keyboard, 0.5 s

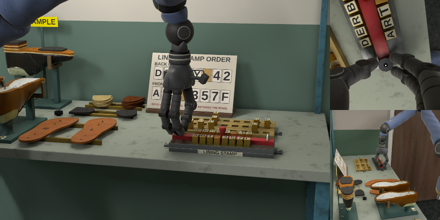R 39 434 1475, 0 100 -1, -55 -1 -84, 22, tips 0 -24 176, 15 17 178, -15 23 178. Base. Camera 1294, 0 25 97, 100 1 0

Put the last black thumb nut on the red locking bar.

> a41 r40 w33 e15 j8 z13 thumb 0 -5 1 index 0 11 1 middle 0 4 0
